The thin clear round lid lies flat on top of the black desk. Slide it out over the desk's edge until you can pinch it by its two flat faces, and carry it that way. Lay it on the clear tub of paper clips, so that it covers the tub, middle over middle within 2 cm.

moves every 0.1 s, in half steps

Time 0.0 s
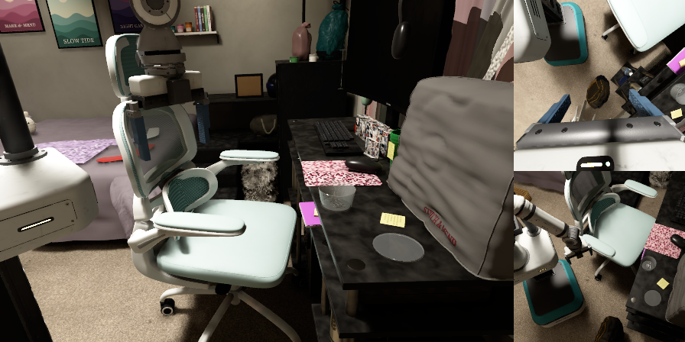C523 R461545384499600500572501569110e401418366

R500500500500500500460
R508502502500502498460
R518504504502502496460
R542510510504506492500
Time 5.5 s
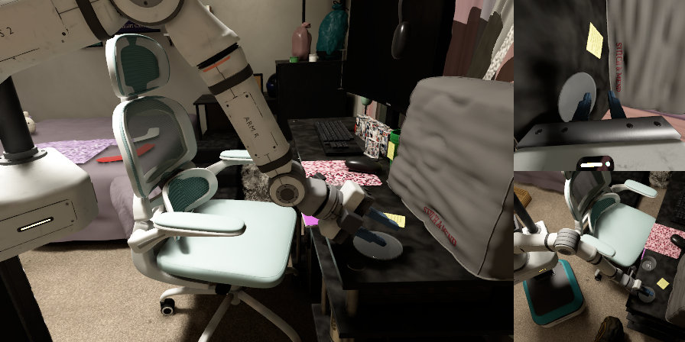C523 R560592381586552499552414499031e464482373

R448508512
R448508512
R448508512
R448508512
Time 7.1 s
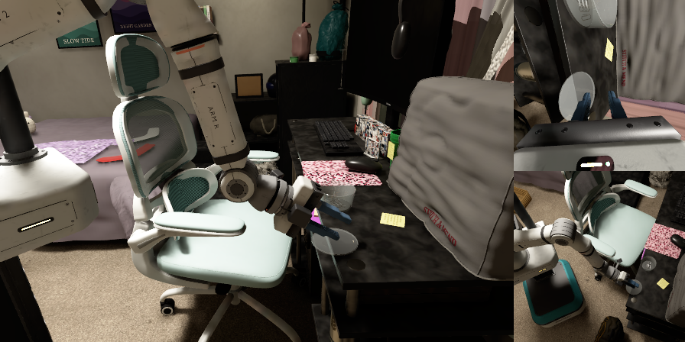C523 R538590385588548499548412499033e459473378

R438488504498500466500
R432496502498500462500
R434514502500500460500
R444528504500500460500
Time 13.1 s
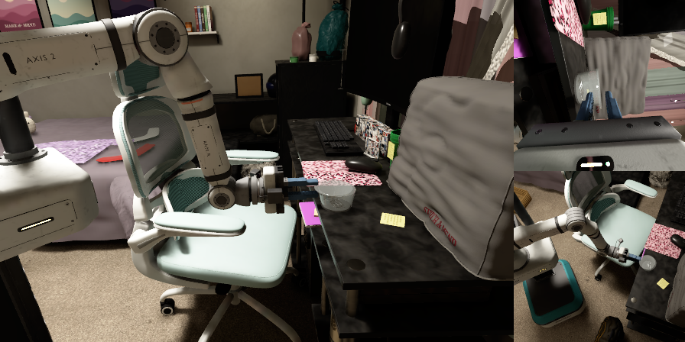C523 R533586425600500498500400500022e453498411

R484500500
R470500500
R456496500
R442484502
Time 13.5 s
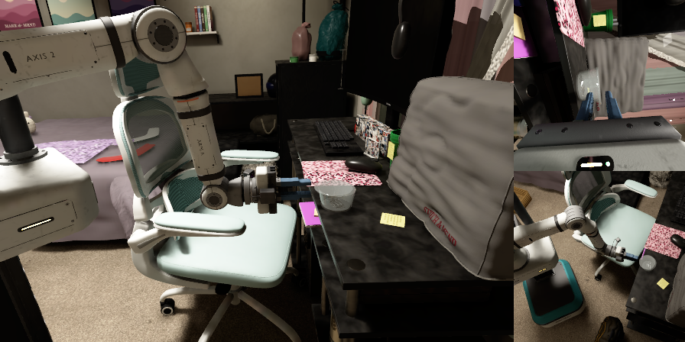C523 R527586425600500499500400500022e451496413

R436474502
R442470502
R454472500
R468478500
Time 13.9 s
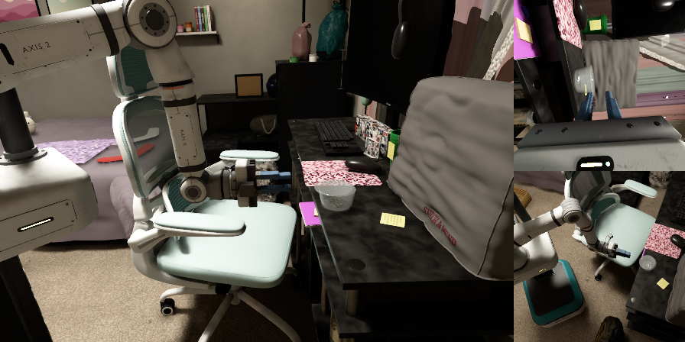C523 R517581425600500499500400500022e447489417

R480486500
hold
R498498500
hold
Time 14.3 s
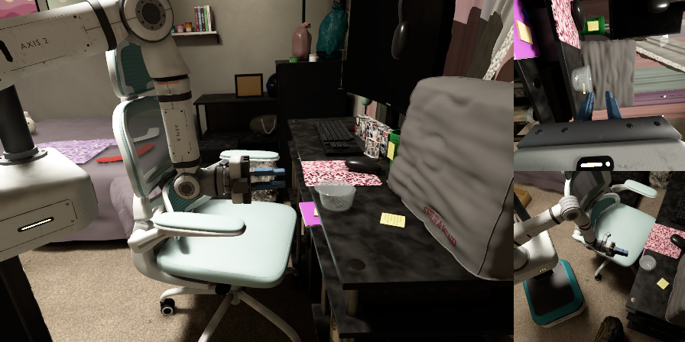C523 R513579425600500499500400500022e445487417

hold
hold
hold
hold
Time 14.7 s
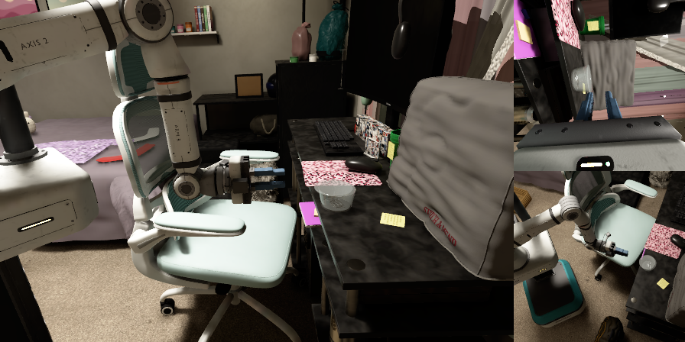C523 R513579425600500498500400500022e445487417

hold
hold
hold
hold
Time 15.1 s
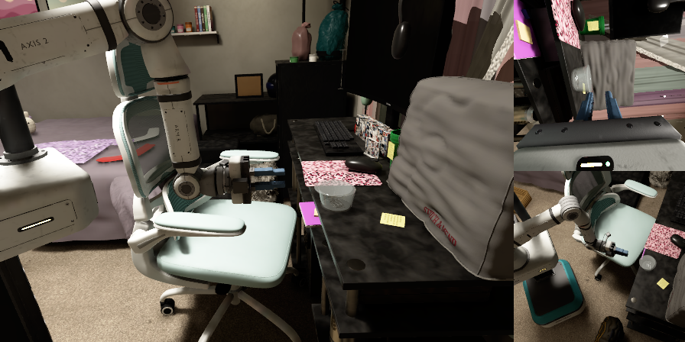C523 R513579425600500498500400500022e445487417

done
